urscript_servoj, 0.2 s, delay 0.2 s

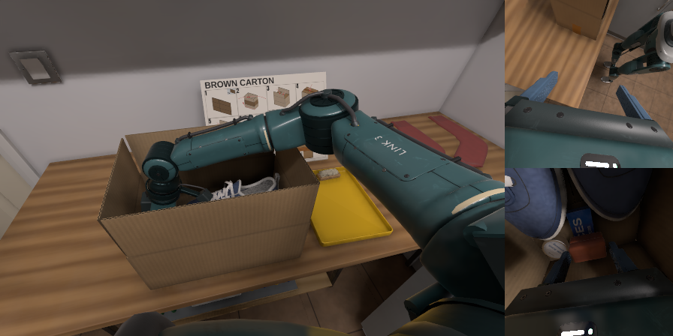R joints 85 11 -105 81 90 -61 -10, 479 37 62, 4 22 -98, -98 19 0, 71. L joints 86 82 -67 90 125 -100 -73, 400 393 315, 1 -58 -81, -100 0 -1, 110. Torso joints 479. Base. Head -23 42. Camera 106 -33 544, 68 -29 -67, -39 -92 0
servoj([1.4832, 0.2000, -1.8347, 1.4101, 1.5703, -1.0630, -0.1661]) # right
rq_move(91) # right
servoj([1.5067, 1.4239, -1.1768, 1.5665, 2.1805, -1.7512, -1.2721]) # left
rq_move(1) # left
set_torso([0.479])
set_base([0.000, 0.000, 0.0000])
set_head([-0.4016, 0.7327])

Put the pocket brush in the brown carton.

servoj([1.6068, 0.2691, -1.7496, 1.5089, 1.6543, -1.1866, -0.1545]) # right
set_base([0.000, 0.000, -0.0001])
